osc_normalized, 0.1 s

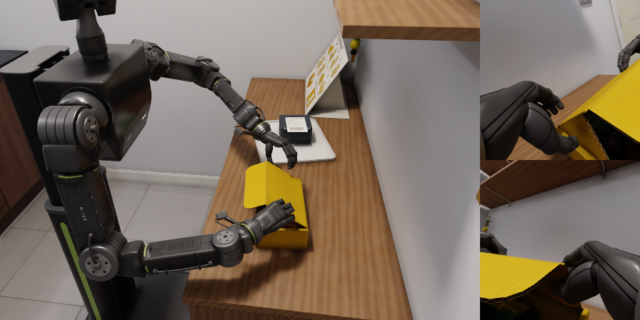R 523 -80 123, 34 82 -46, 69 11 72, 1, tips 9 31 104, 18 43 104, 2 46 106, -9 47 99, -23 52 91. L 515 110 122, 23 -48 -85, -87 28 -40, 45, tips 13 -12 104, 17 -69 105, 3 -69 105, -10 -69 102, -23 -71 91. Base. Camera 526 -858 801, -12 82 -56, 99 13 -2

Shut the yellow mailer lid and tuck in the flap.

[0.000, 0.000, 0.000, 0.000, 0.000, 0.000, 1.00, 0.000, 0.000, 0.000, 0.000, 0.000, 0.000, 0.000, 0.000, 0.000, 0.000, 0.000, 0.000, 0.000, 0.000, 0.000, -0.091, -0.013, 0.105, 0.025, -0.011, 0.003, -0.11, -0.004, 0.013, 0.000, 0.000, 0.000, 0.000, 0.000, 0.000, 0.000, 0.000, 0.000, 0.000, 0.000, 0.000, 0.000, 0.000, 0.000, 0.000]
